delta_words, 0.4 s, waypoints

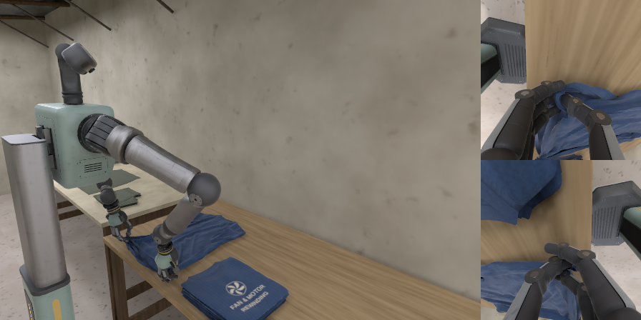R -284 767 1086, 1 96 29, -76 19 -62, 0, tips 0 11 138, 23 -14 138, 0 21 152, -23 -14 139. L -579 762 1386, 29 96 1, 59 -19 78, 2, tips 0 8 144, 23 -3 145, 0 -11 148, -23 -6 146. Base. Camera 804, 0 24 97, 100 -1 0

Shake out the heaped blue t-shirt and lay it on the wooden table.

R right 1 near 1 tipaway 0t500515489i500500500m500462484r500500500 L left 9 away 5 tipaway 0 close 2t500496498i500500500m500507498r500503499 B500500500
